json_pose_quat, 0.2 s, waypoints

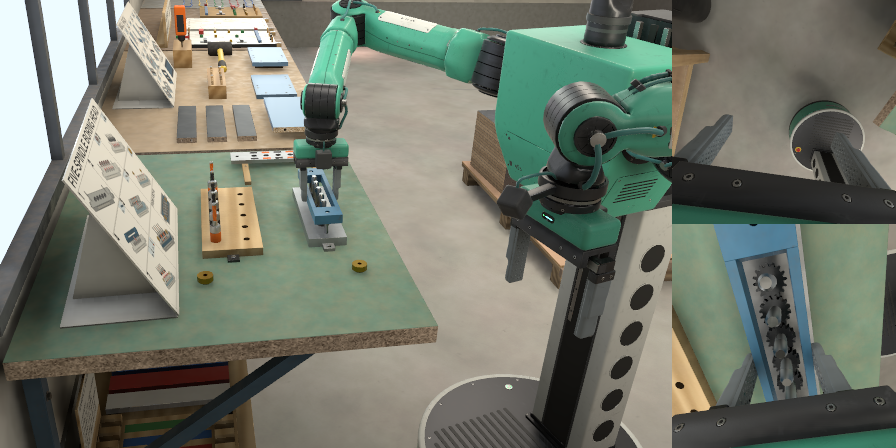R 471 -305 66, 0 -1 -100, -97 24 0, 58. L 509 430 258, 0 0 -100, 0 -100 0, 110. Base. Camera 1014 911 675, -39 -80 -46, -91 42 4
{"right": {"position": [0.471, -0.305, 0.066], "rotation": [0.003, 0.615, -0.788, 0.001], "gripper": 0.058}, "left": {"position": [0.509, 0.430, 0.258], "rotation": [0.000, 1.000, 0.000, -0.001], "gripper": 0.110}, "base": [0.000, 0.000, 0.000]}

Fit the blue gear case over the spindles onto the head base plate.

{"right": {"position": [0.475, -0.305, 0.065], "rotation": [0.004, 0.615, -0.788, -0.001], "gripper": 0.048}, "left": {"position": [0.508, 0.430, 0.258], "rotation": [0.000, 1.000, 0.000, 0.000]}}
